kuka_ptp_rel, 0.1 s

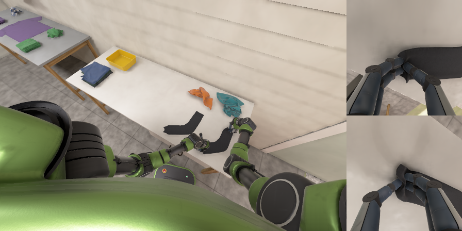R joints 22 15 64 26 -51 133, 566 -383 818, -6 -2 -100, -97 -23 7, 5, tips 0 -13 145, 12 9 147, -12 8 147. L joints -50 2 79 26 -42 142, 353 -155 818, 2 -7 -100, 27 -96 8, 0, tips 0 7 146, 12 -10 147, -12 -8 147. Torso joints 757. Base. Camera 95 14 1745, 47 11 -88, 22 -97 0

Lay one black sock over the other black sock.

R: PTP_REL {A1 0.02, A2 -0.02, A3 0.10, A4 -0.02, A5 -0.09, A6 0.03}
R: GRIP(0.0)
R: SET_thumb({thumb_x 0.0, thumb_y 1.1, thumb_z 0.0})
R: SET_index({index_x 0.0, index_y -1.0, index_z -0.1})
R: SET_middle({middle_x 0.0, middle_y -1.5, middle_z 0.0})
L: SET_index({index_x 0.0, index_y 1.0, index_z 0.1})
L: SET_middle({middle_x 0.0, middle_y 1.4, middle_z -0.1})
